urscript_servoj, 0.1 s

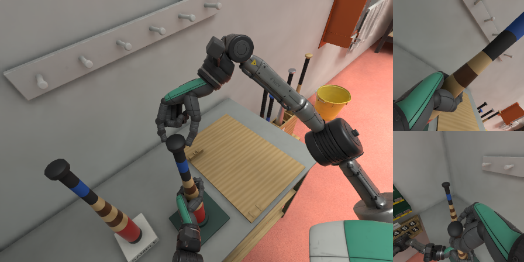R joints 135 9 -61 41 -64 88 -150, 542 57 494, -39 55 -74, 82 57 -1, 26, tips 15 18 124, 15 75 125, 7 43 74, -10 40 66, -22 39 59. L joints 54 51 -40 129 32 -33 120, 544 15 220, 21 -97 -11, -98 -21 -1, 0, tips 18 -52 118, 22 -60 122, 5 -41 108, -12 -88 122, -39 -108 100. Torso joints 143. Base. Camera 265 175 839, 57 -35 -75, -63 -77 -11
servoj([2.3572, 0.1570, -1.0688, 0.7105, -1.1133, 1.5300, -2.6194]) # right
rq_move(186) # right
set_thumb([0.015, 0.018, 0.124]) # right
set_index([0.015, 0.075, 0.125]) # right
set_middle([0.007, 0.043, 0.074]) # right
set_ring([-0.010, 0.040, 0.066]) # right
set_little([-0.022, 0.039, 0.059]) # right
servoj([0.9487, 0.8969, -0.6931, 2.2596, 0.5635, -0.5828, 2.0997]) # left
rq_move(255) # left
set_thumb([0.018, -0.052, 0.118]) # left
set_index([0.022, -0.060, 0.122]) # left
set_middle([0.005, -0.041, 0.108]) # left
set_ring([-0.012, -0.088, 0.122]) # left
set_little([-0.039, -0.108, 0.100]) # left
set_torso([0.143])
set_base([0.000, 0.000, 0.0000])

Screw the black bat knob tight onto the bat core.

servoj([2.3514, 0.2079, -1.0859, 0.8189, -1.1394, 1.4829, -2.5209]) # right
rq_move(196) # right
set_thumb([0.015, 0.022, 0.124]) # right
set_little([-0.021, 0.039, 0.059]) # right
servoj([0.9393, 0.8955, -0.6893, 2.2580, 0.5611, -0.5775, 2.1076]) # left
set_thumb([0.019, -0.071, 0.108]) # left
set_index([0.021, -0.048, 0.117]) # left
set_middle([0.005, -0.037, 0.105]) # left
set_ring([-0.012, -0.087, 0.122]) # left
set_base([0.000, 0.000, 0.0001])
